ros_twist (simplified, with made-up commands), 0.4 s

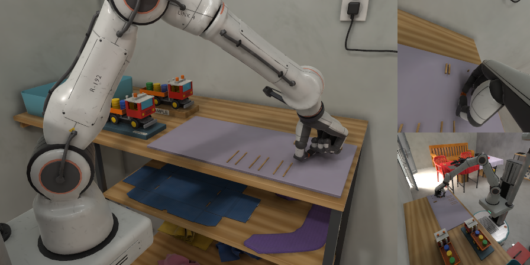R 611 -347 6, 4 13 -99, 93 -37 -1, 0, tips 24 51 154, 26 80 156, 9 62 99, -14 57 89, -30 56 80. Base. Camera -258 -545 465, 76 51 -40, 55 -84 -3

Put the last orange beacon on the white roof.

twist: {linear: {x: 0.000, y: -0.001, z: 0.008}, angular: {x: 0.00, y: 0.00, z: 0.00}}
gripper: {position: 0.000}
thumb: {thumb_x: 0.000, thumb_y: 0.000, thumb_z: 0.000}
index: {index_x: 0.000, index_y: 0.000, index_z: 0.000}
middle: {middle_x: 0.000, middle_y: 0.000, middle_z: -0.009}
ring: {ring_x: 0.000, ring_y: 0.002, ring_z: -0.009}
little: {little_x: -0.002, little_y: 0.002, little_z: -0.007}
cmd_vel: {linear: {x: 0.000, y: 0.000}, angular: {z: 0.000}}
